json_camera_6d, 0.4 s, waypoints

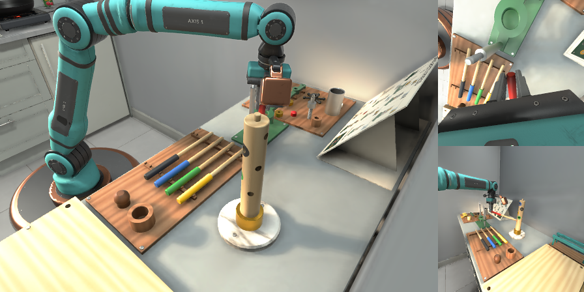R 126 -119 833, -6 78 63, 100 7 2, 20. Camera 580, -2 -79 -61
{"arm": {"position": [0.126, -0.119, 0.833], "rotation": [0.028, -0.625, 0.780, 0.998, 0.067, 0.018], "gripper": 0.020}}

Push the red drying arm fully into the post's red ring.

{"arm": {"position": [0.125, -0.108, 0.832], "rotation": [-0.296, -0.605, 0.739, 0.955, -0.181, 0.235], "gripper": 0.000}}
